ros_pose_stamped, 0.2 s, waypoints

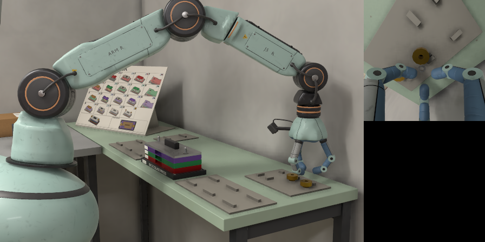R 408 -469 27, -1 0 -100, 98 -18 -1, 29, tips 0 -23 133, 19 11 132, -19 11 133. Base. Camera -693 -953 374, 76 62 -17, 63 -78 -2
pose: {position: {x: 0.4081, y: -0.4692, z: 0.0266}, orientation: {x: -0.766, y: -0.642, z: 0.002, w: 0.002}}
gripper: {position: 0.0285}
thumb: {thumb_x: 0.0000, thumb_y: -0.0228, thumb_z: 0.1328}
index: {index_x: 0.0189, index_y: 0.0112, index_z: 0.1325}
middle: {middle_x: -0.0191, middle_y: 0.0110, middle_z: 0.1325}
base: {forward: 0.0000, left: 0.0000, turn_left: 0.000}

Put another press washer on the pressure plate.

pose: {position: {x: 0.4081, y: -0.4691, z: 0.0146}, orientation: {x: -0.767, y: -0.642, z: 0.000, w: 0.002}}
gripper: {position: 0.0284}
thumb: {thumb_x: 0.0000, thumb_y: -0.0227, thumb_z: 0.1319}
index: {index_x: 0.0186, index_y: 0.0105, index_z: 0.1324}
middle: {middle_x: -0.0197, middle_y: 0.0114, middle_z: 0.1321}
base: {forward: -0.0001, left: 0.0000, turn_left: 0.000}
